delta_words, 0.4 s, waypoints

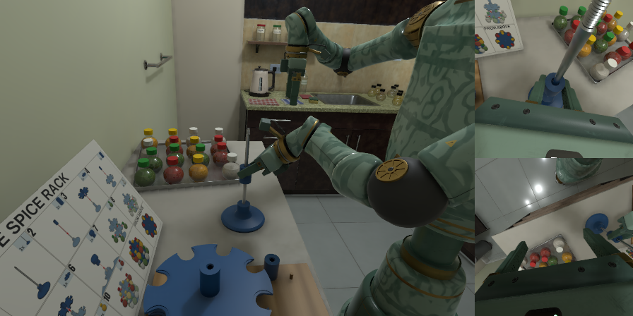R 181 188 880, 0 100 0, -7 0 -100, 110. L 38 349 664, -69 64 33, 44 1 90, 31. Base. Camera 510, 2 42 91, 100 -4 0

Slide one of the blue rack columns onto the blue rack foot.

R right 0 L down 65 near 1 tipaway 0 close 10 B500500500
